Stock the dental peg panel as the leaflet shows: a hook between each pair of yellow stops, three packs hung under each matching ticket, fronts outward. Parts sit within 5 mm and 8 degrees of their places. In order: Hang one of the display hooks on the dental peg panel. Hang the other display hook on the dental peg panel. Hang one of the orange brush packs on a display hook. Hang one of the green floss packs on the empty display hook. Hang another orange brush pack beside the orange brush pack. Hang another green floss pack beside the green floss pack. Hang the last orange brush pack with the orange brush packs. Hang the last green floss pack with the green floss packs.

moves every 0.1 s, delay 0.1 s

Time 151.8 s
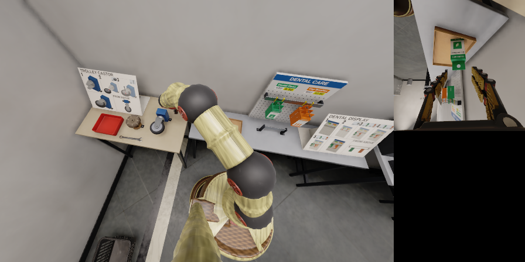C565 R508691373577562514482500598068e499574302

hold
hold
hold
hold
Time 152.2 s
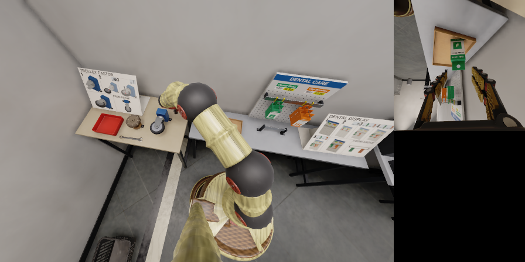C565 R508691373577562514482500598068e499573302

R502498499
R503498498
hold
hold
hold
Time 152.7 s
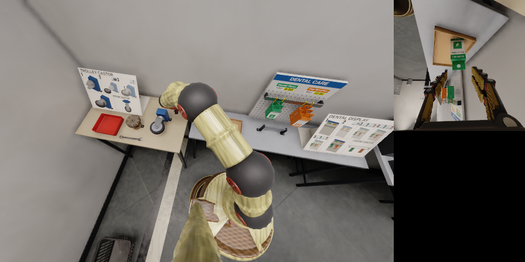C565 R509691373577562515482500598068e499573302

R505506499
R509515498500499500500
R516529499
R519536500499499500500
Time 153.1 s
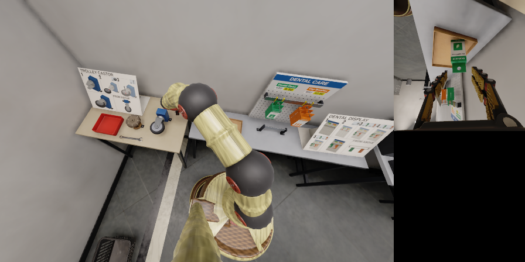C565 R512697373577562515481500598068e500576304

R521539502499499500500
R518534502
R515526501
R510517500
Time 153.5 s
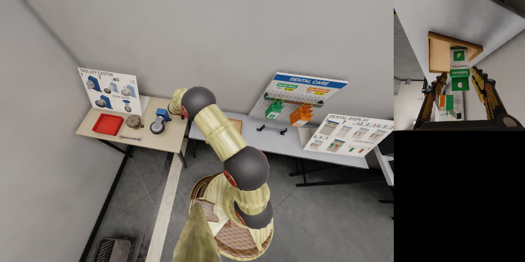C565 R519712374577562515480501598068e500585309

R506508499
hold
hold
R500498499
Re495503506
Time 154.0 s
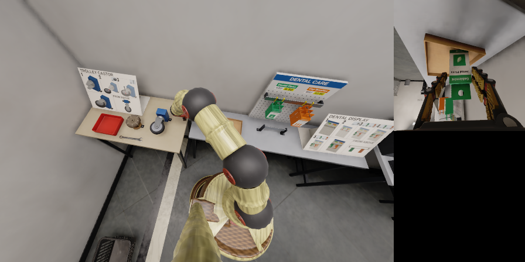C565 R520714374577562515480501598068e501586310

hold
hold
hold
R501498499500500500486
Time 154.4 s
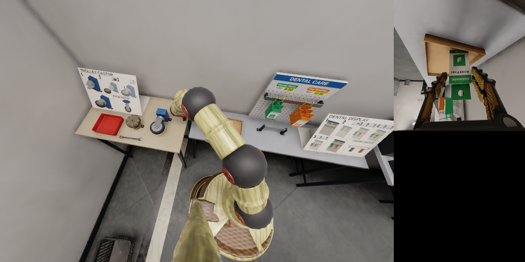C565 R520714374577562515480501598068e500586310

hold
hold
hold
hold
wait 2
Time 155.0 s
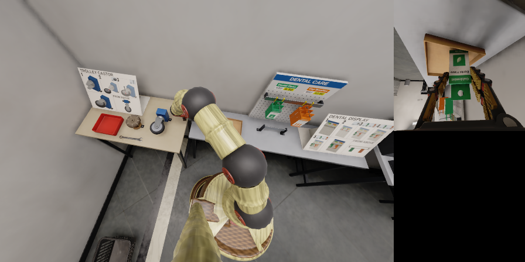C565 R520714374577562515480501598055e500586310

hold
R501493499
R501484499
R503472498500499500500
R506463496500497501500
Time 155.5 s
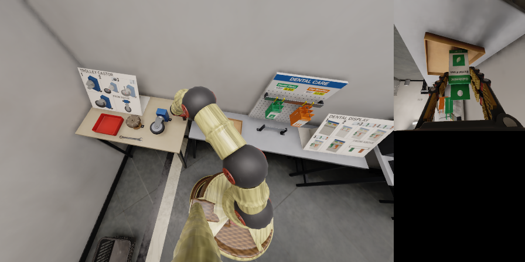C565 R520711374577562515480501598055e502582308

R515458493499492503500
R526457490498486506500
R537461485497480508500
R543465482496477509500
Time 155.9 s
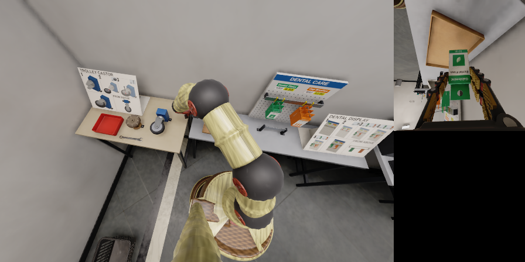C565 R528695371570567525466501594055e514562296

R546469480495475509500
R547471481494474508500
R548474479493473507500
R549475479493474506500
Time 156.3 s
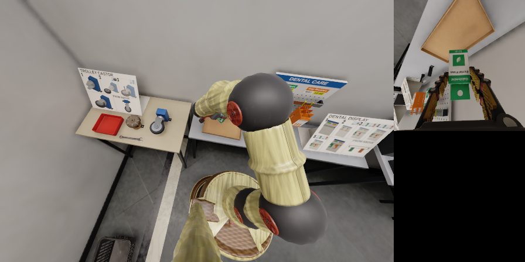C565 R544684365549577542434501575055e534544275

R551478477494476504500
R552480477496478502500
R552483477498480500500
R553486477500483499500e516493466
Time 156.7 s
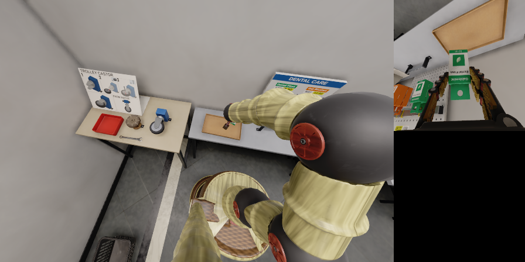C565 R564676356527582549413500549055e547536255

R550490477502487498500
R544494479503491498500
R538496482504493497500
R534497484505495497500
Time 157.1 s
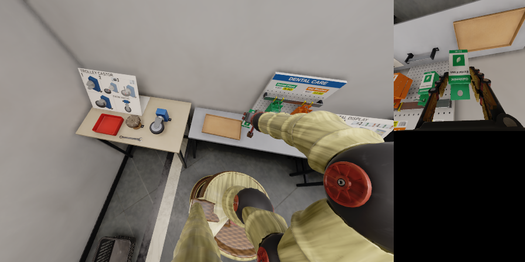C565 R582673348518581556405500532055e548541240

R533499485506496497500
R533500485507497497500
R533501485507497497500
R539501485508497497500e490525495
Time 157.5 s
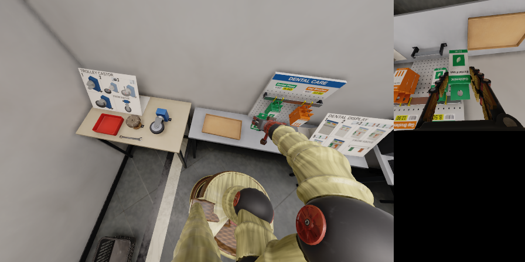C565 R595673343517575564403500525055e542557228

R546502485510496497500
R547502490510497497500
R540501498508497497500
R527499509505498498500
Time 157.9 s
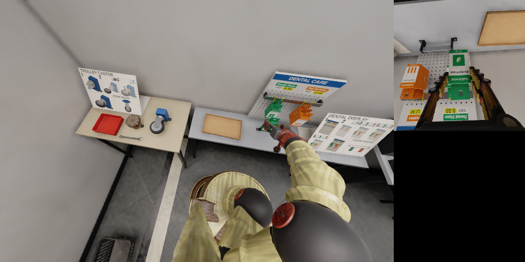C565 R612674339515565575402500520055e543565232

R516499518
R508498522501500499500
R504498520
R501498513
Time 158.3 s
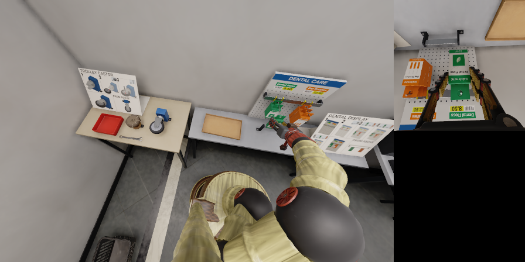C565 R619674346514562577402501518055e549567237

R500498505
hold
hold
hold
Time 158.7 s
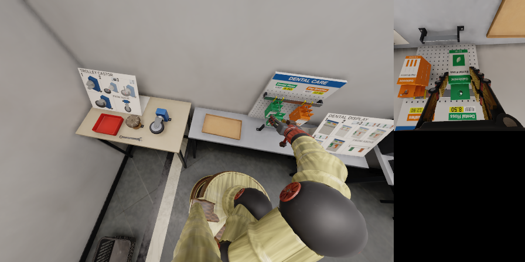C565 R619674348515562577402501518055e549567237

hold
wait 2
R499498500
hold
hold
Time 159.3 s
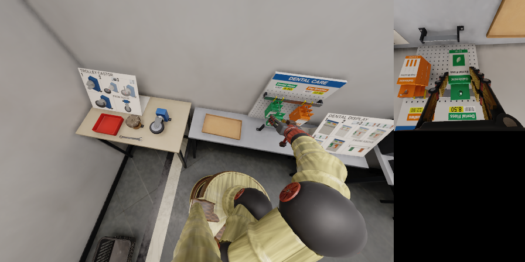C565 R619674349515562577402501518055e549567238

hold
R500498502
R499499507500499501500
R500499511
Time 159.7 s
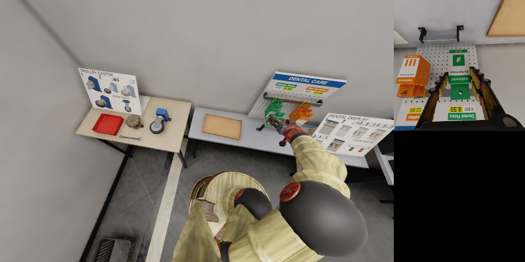C565 R619674350514562577402501518055e550567239

R501500512500499501500
R502501512
R502501512
R502501509
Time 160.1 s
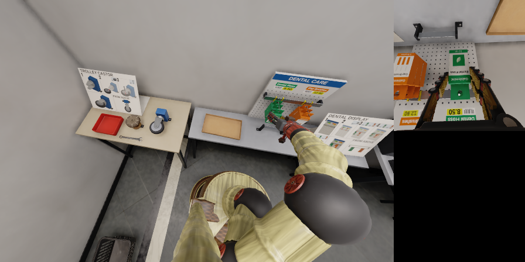C565 R619675355513562577401500517055e553567242

R501501506
R500500503
hold
hold
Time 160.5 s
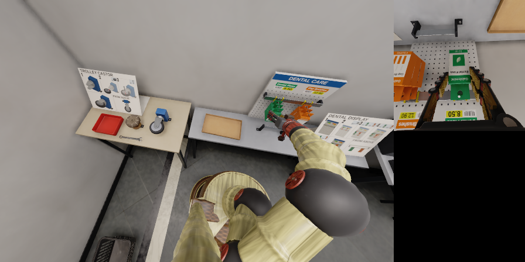C565 R619675357513562577401500517055e554568243

hold
R500499499500500501540
R500499499500500501540
R500499499500500500540
R500498499500500500540
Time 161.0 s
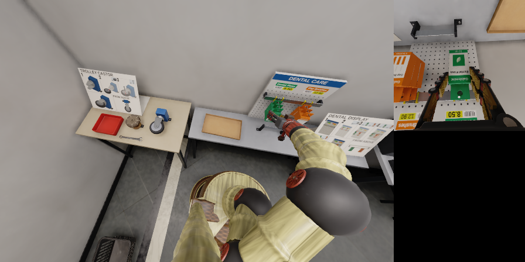C565 R619676357513562577401499517055e555568244

R500498498500500500540
R500498498500500500540
R500499499501500500538
hold
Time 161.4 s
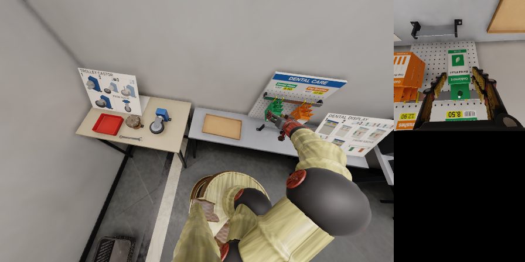C565 R619675357513562577401499517079e555568244

R500499499500500500500
hold
hold
hold
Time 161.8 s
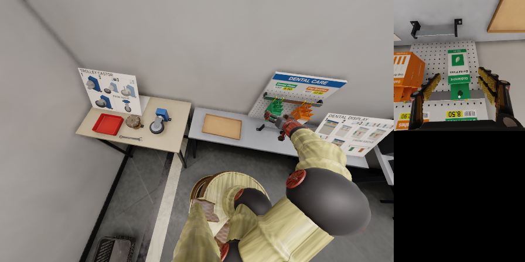C565 R620676357513562577401499517100e555567244

R499497494
R497496486
R495495472
R493493459
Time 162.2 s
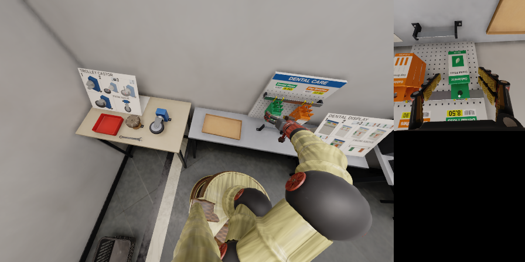C565 R618675352513562577401499517100e552566240

R492492452
R492492453
R493494462
R495496472
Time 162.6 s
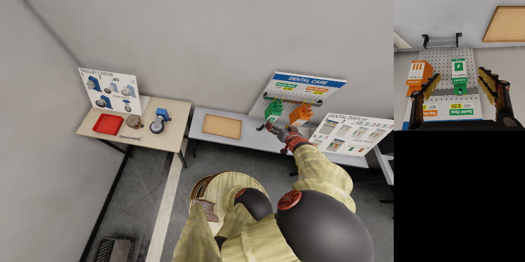C565 R616672335513562578402499517100e543562233

R498498483
R500498492
hold
hold
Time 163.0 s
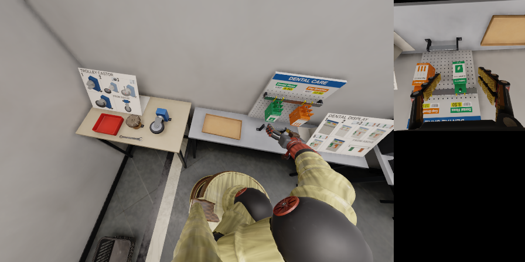C565 R615672331513562577401499517100e541561231

R500499498
hold
hold
hold
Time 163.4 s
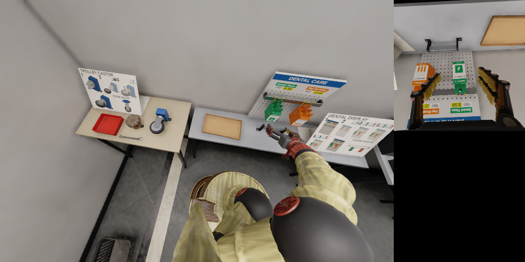C565 R615672331513562577401499517100e541561231

hold
hold
hold
hold
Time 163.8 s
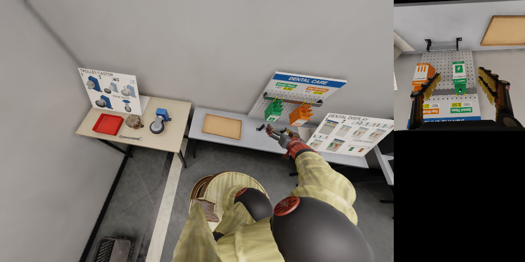C565 R615672331513562577401499517100e541561231

hold
hold
hold
hold
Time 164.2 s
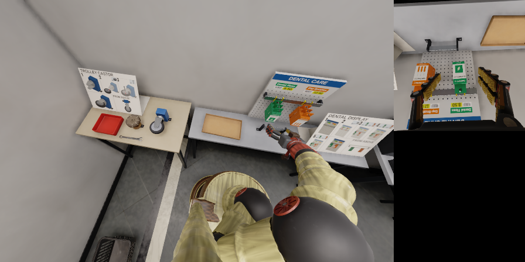C565 R615672331513562577401499517100e541561231

done
